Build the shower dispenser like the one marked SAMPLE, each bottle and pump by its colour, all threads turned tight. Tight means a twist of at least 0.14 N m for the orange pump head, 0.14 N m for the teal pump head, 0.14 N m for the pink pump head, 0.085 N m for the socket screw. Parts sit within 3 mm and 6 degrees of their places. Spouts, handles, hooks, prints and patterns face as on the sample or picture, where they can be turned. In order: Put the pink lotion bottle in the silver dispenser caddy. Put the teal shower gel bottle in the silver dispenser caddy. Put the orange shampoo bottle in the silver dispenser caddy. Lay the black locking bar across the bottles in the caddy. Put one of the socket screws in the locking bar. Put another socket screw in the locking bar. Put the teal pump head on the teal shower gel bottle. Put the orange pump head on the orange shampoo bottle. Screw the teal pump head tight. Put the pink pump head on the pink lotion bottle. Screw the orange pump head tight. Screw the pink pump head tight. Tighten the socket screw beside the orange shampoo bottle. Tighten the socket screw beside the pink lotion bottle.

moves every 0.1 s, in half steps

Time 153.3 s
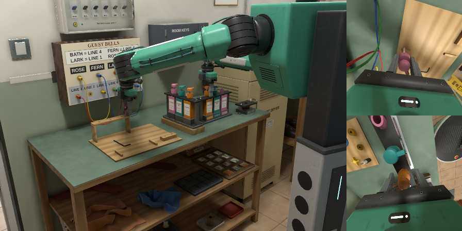C519 R544611655500600500557500418058e634567632 L439623617497600498564501423031e459546528

R503496499500384500500
R504496498500382500500
R503496499499382502500e500478512
R503498499499380502500
R503498499499382502500
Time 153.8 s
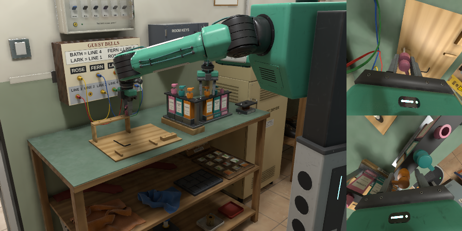C519 R544611655500600500599500511058e635561636 L439623617497600498564501423031e459546528

R503496499500382500500
R503496499502382501500
R503498499502382501500
R503498499500382500500
R503496499500382500500
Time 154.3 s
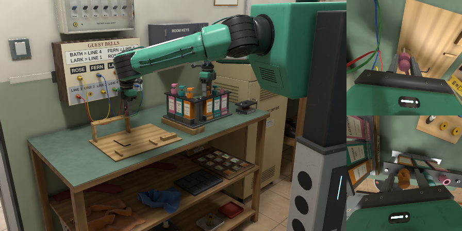C519 R544611655500600500538500592058e636554639 L439623617497600498564501423031e459546528

R503496499499382502500e495486504
R503498499499382502500
R503498499500380500500
R501496498502380501500
R502498497500382500500
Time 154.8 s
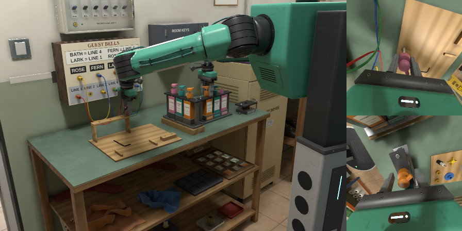C519 R543611655500600500437500578058e636549640 L439623617497600498564501423031e459546528

R504498498500382500500
R501496498500382500500
R501498498499382502500
R501498498500382500500
R503498499500386500500e494494498
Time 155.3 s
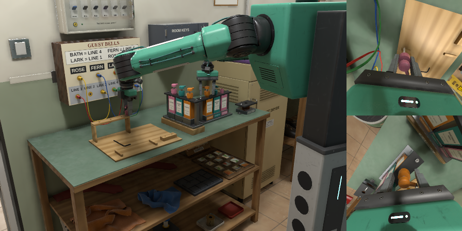C519 R543611655500600500402500482058e636545642 L439623617497600498564501423031e459546528

R504496498500400500500
R504498498500422500468
R503498499500456500500
R501498498500484500500
hold
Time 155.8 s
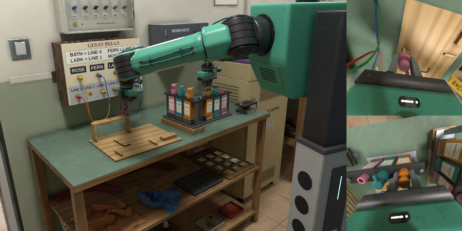C519 R543611655500600500427500432031e636544642 L439623617497600498564501423031e459546528

R503498499500504500500
R504498498500530500500
R504498498500558500500
R504498498500588500500
R503498499499608502500
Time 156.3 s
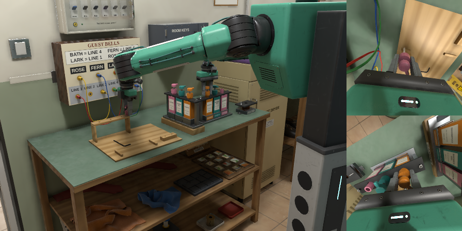C519 R543611655500600500407500464031e636545642 L439623617497600498564501423031e459546528

R503498499500616500500e498520492
R504498498500618500500
R502498497500618500500
R503498499500620500500
R503498499500620500500
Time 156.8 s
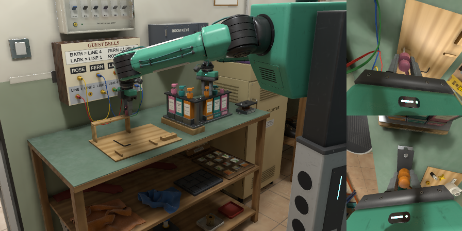C519 R543611655500600500423500564031e636549640 L439623617497600498564501423031e459546528

R504498498502618501500
R504498498502618501500e496524491
R503500499500618500500
R503500499500620500500
R503500499500620500500
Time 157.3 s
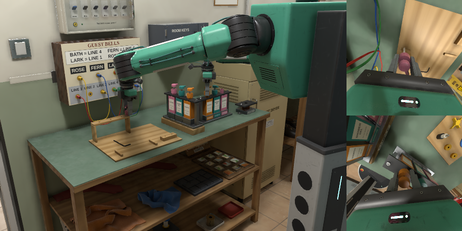C519 R543611655500600500519500598031e636554639 L439623617497600498564501423031e459546528

R504500498500620500500
R504500498500618500500
R504500498500618500500
R503500499500618500500e491526485
R503500499501618498500
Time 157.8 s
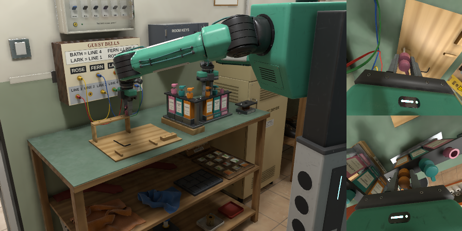C519 R544611655499600500595501530031e636559636 L439623617497600498564501423031e459546528

R504500498501618498500
R504502498501618498500
R504502498500620500500
R504502498498618499500e485528479
R504502498498616499500
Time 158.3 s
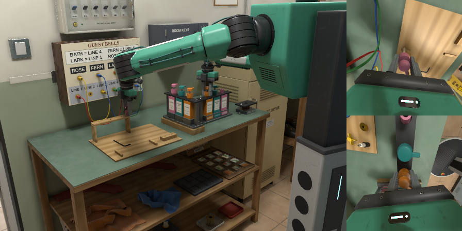C519 R543611655499600500573501431031e634566633 L439623617497600498564501423031e459546528

R504502498499602497500
R504502498501576498500
R504502498500544500500
hold
hold
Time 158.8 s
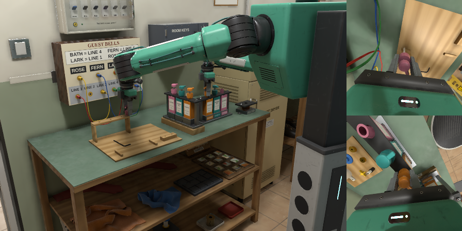C519 R543611655500600500523501403031e633569630 L439623617497600498564501423031e459546528

hold
R504502498498500499527
hold
hold
hold
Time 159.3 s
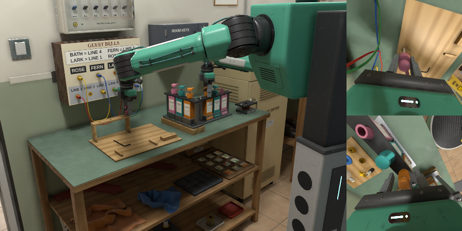C519 R543612655500600500522500402058e633569630 L439623617497600498564501423031e459546528

R504496498502484501500
R504496498502458501500
R503496499500430500500
R503498499500404500500
R502496501499392502500
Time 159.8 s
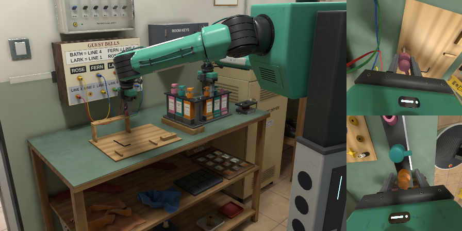C519 R544612655500600500571500430058e634566632 L439623617497600498564501423031e459546528

R503498499499388502500
R503496499500388500500e499480509
R504498498500386500500
R501496498499388502500
R503496499501388503500
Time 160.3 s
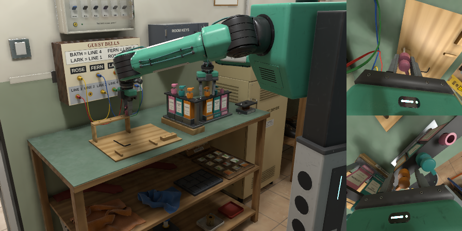C519 R543611655500600500597500524058e635560636 L439623617497600498564501423031e459546528

R503498499502386501500
R503498499500386500500
R501496498500386500500
R501496498499386502500
R504498498500386500500
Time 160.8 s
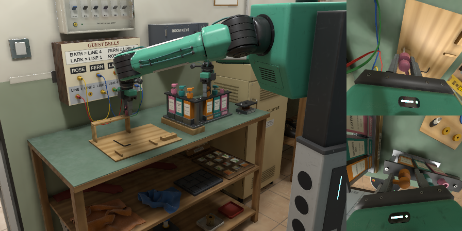C519 R543611655500600500529500596058e636554639 L439623617497600498564501423031e459546528

R503498499500386500500
R503498499499388502500
R503496499499386502500e496490502
R503496499500386500500 Le502498508
R502498497502386501500
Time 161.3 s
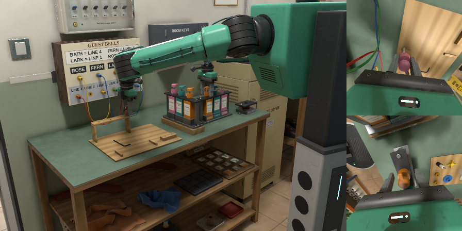C519 R543611655500600500433500574058e636550640 L439623617497600498564501423031e459546528

R502498497500398500500
R503498499500416500500
R503496499500442500468
R503498499499472502500
hold
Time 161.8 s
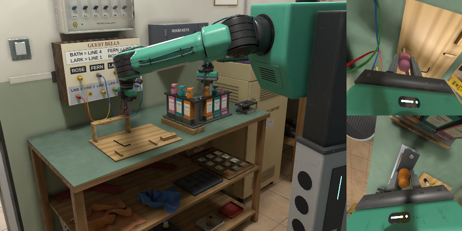C519 R543611655500600500404500529031e636547641 L439623617497600498564501423031e459545528

R504498498500500500500
hold
hold
R503498499500516500500
R503498499500544500500
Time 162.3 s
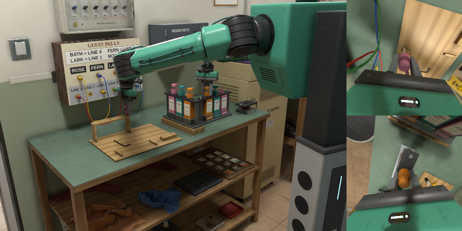C519 R544611655500600500407500536031e636547641 L439623617497600498564501423031e459545528

R502498497500574500500
R502498497500600500500
R504500498500614500500e494522491
R503500499500620500500
R504500498500620500500
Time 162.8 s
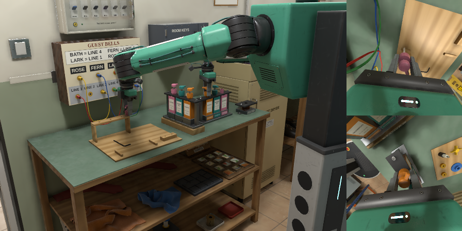C519 R543611655500600500475500597031e636551640 L439623617497600498564501423031e459546528

R504500498500620500500
R503500499500620500500
R503500499500620500500e491522487
R504500498500622500500
R504500498500620500500
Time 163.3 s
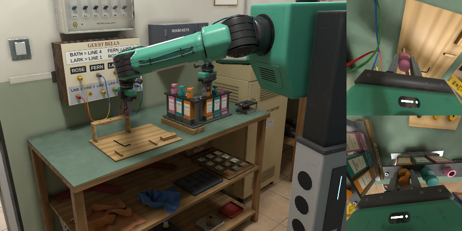C519 R544611655500600500574500567031e636556638 L439623617497600498564501423031e459545528

R503500499500620500500
R503500499500622500500e489528484
R504502498500622500500
R504502498500620500500
R504502498500620500500
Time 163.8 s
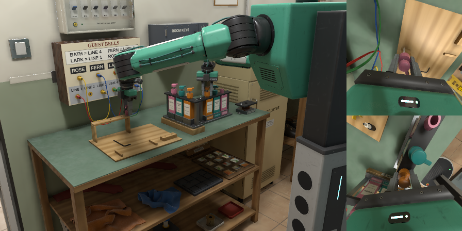C519 R543611655500600500594500465031e635563635 L439623617497600498564501423031e459546528

R504502498500622500500
R504502498500612500500
R504502498500592500500
R504502498498562499500e486516484
R504502498498528499500
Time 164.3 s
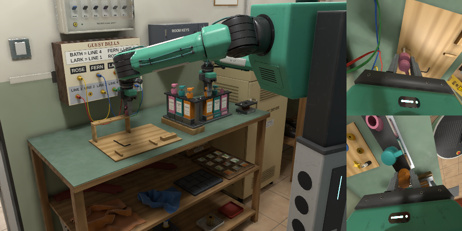C519 R543611655499600500540500408031e634568631 L439623617497600498564501423031e459545528

R504502498501508498527
hold
hold
hold
R503496499499484502500
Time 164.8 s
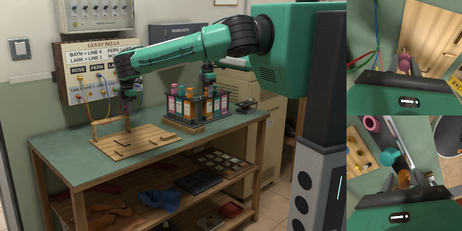C519 R544612655500600500540500408058e633568631 L439623617497600498564501423031e459545528

R503496499499456502500
R503498499500426500500
R501498498500402500500
R503496499500390500500
R503496499499384502500
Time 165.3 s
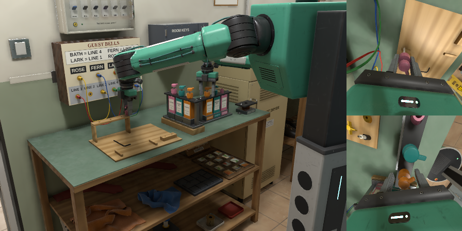C519 R543612655500600500593500464058e634564634 L439623617497600498564501423031e459545528

R503498499499384502500
R503498499502384501500
R503496499502384501500
R501496498499382502500e498482506
R503498499500384500500
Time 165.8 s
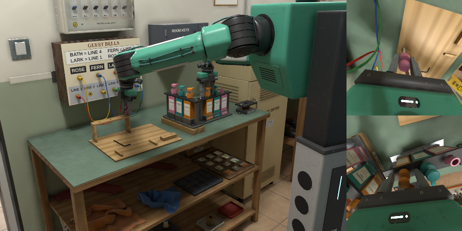C519 R543612655500600500577500563058e636557637 L439623617497600498564501423031e459545528

R503498499500384500500
R503496499500394500500
R504498498499410502500
R503496499499440502468
R504498498500472500500
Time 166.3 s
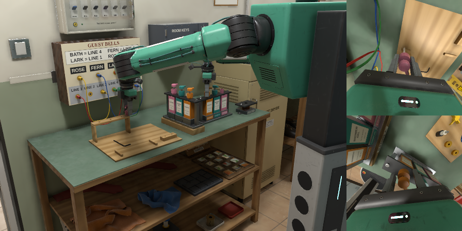C519 R544612655500600500512500599038e636553639 L439623617497600498564501423031e459545528

hold
hold
hold
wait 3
R503498499499522502500
R503498499499548502500
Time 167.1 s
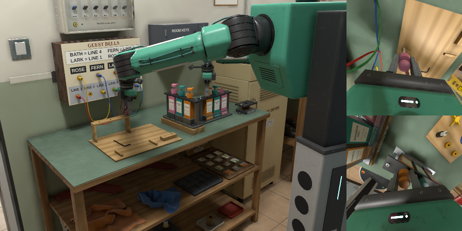C519 R544612655500600500517500599031e636553639 L439623617497600498564501423031e459545528

R503498499500570500500
R502500497500584500500e490520489
R502500497500590500500
R503500499500590500500
R503500499500580500500
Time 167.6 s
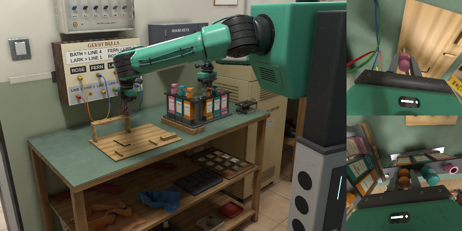C519 R543612655500600500578500562032e636557637 L439623617497600498564501423031e459545528

R503500499500562500520
R503498499500536500500
hold
R504498498
hold
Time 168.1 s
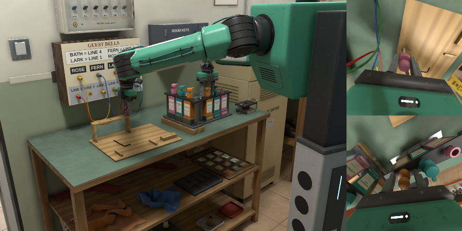C519 R544612655500600500593500537052e636558637 L439623617497600498564501423031e459545528

hold
hold
R503480499 L506490502
R504458498 L511478505
R504438498 L512460503
R506430499502500501500 L510444499
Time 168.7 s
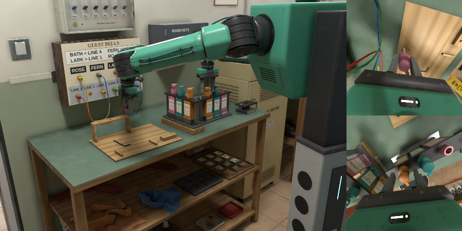C519 R544605655500600500593500538052e636555638 L440619618497600498564501423031e458544528

R516438501503502502500 L507432497
R529450499505500503500 L506428499
R547458501508500503500e541498514 L507428497
R561462505510500504500 L510426499
R575480505512500503500 L518434502500498500500
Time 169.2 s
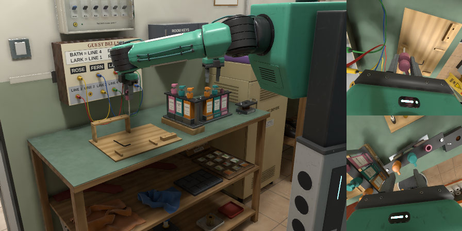C519 R552592656497600506593500537052e646552642 L442602617497600498564501423031e457538525

R586500507514500504500 L531438510500494500500
R600514507517500506500 L553442522500488500500
R612518510521502508500 L574440533500484500500
R621518511521502508500 L593436540500480500500
R622518509521500508500 L602432544501476498500
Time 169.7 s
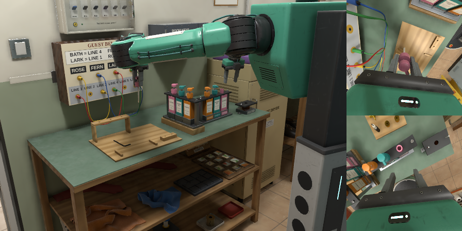C519 R578595658491597522593500536052e675556644 L456586624497600498572501431031e457534531

R622520509522500507500 L607432544501474498500
R622520509522500507500 L607434544501474498500e521484568
R622518509522502507500 L607438547500474500500e526482574
R621518508519502507500 L609444548500474500500e532482580
R613518508519500507500 L614450552501474498500
